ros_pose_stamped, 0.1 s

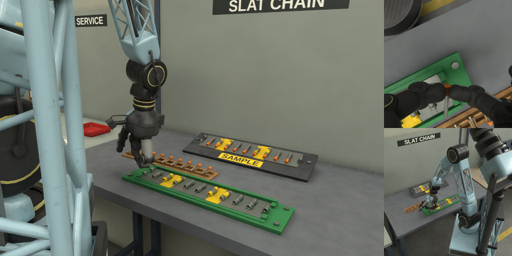R 459 -211 62, 18 9 -98, 93 31 20, 3, tips 0 -14 158, 30 99 175, 0 11 160, -30 94 176. Camera -375 -205 394, 95 -19 -26, -19 -98 2
pose: {position: {x: 0.4590, y: -0.2108, z: 0.0624}, orientation: {x: 0.580, y: 0.808, z: 0.092, w: 0.047}}
gripper: {position: 0.0025}
thumb: {thumb_x: 0.0000, thumb_y: -0.0144, thumb_z: 0.1579}
index: {index_x: 0.0303, index_y: 0.0986, index_z: 0.1753}
middle: {middle_x: 0.0000, middle_y: 0.0114, middle_z: 0.1598}
ring: {ring_x: -0.0303, ring_y: 0.0941, ring_z: 0.1760}

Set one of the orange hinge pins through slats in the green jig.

pose: {position: {x: 0.4296, y: -0.2109, z: 0.0582}, orientation: {x: 0.454, y: 0.885, z: 0.104, w: 0.021}}
gripper: {position: 0.0000}
thumb: {thumb_x: 0.0000, thumb_y: 0.0003, thumb_z: 0.1483}
index: {index_x: 0.0303, index_y: 0.0985, index_z: 0.1753}
middle: {middle_x: 0.0000, middle_y: -0.0113, middle_z: 0.1449}
ring: {ring_x: -0.0303, ring_y: 0.0942, ring_z: 0.1759}
